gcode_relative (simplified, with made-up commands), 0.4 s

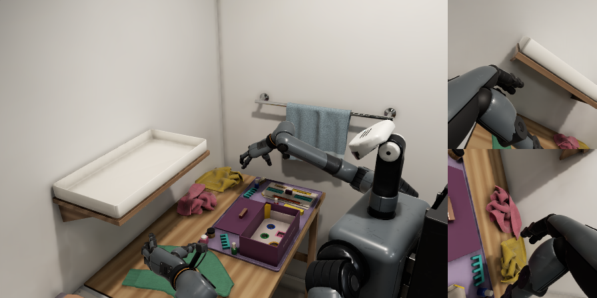R 687 -302 201, 34 -33 -88, 72 70 2, 96, tips 17 -11 122, 29 105 124, 6 105 125, -13 40 67. L 458 359 311, 57 -77 -28, -81 -57 -10, 96, tips 17 13 122, 29 -106 123, 6 -107 125, -18 -107 121. Base. Camera -204 837 974, 62 -65 -43, -74 -67 -4

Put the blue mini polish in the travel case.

T1 G91 G1 X4.4 Y-6.3 Z2.2 A3.5 B-3.2 C1.0 S63.4
T1 M100 (thumb) 0.2 15.1 0.3
T1 M100 (index) -1.5 -15.7 0.4
T1 M100 (middle) 0.0 -15.3 0.0
